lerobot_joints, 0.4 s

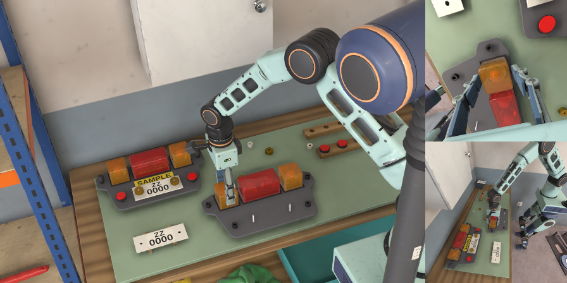R joints -27 48 6 90 -8 42 127, 501 284 80, 1 -1 -100, 100 0 1, 67. Torso joints 428. Base. Camera -565 561 1187, 74 -18 -64, -30 -95 -8
{"j1.pos": -26.9, "j2.pos": 48.2, "j3.pos": 6.3, "j4.pos": 90.1, "j5.pos": -7.8, "j6.pos": 42.1, "j7.pos": 126.8, "grip.pos": 49, "t1.pos": 427.8, "forward.pos": 0.0, "left.pos": 0.0, "turn_left.pos": 0.0}

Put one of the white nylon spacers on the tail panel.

{"j1.pos": -26.9, "j2.pos": 46.3, "j3.pos": 6.4, "j4.pos": 90.5, "j5.pos": -7.5, "j6.pos": 43.6, "j7.pos": 126.5, "grip.pos": 49, "t1.pos": 427.8, "forward.pos": 0.0, "left.pos": -0.2, "turn_left.pos": 0.0}
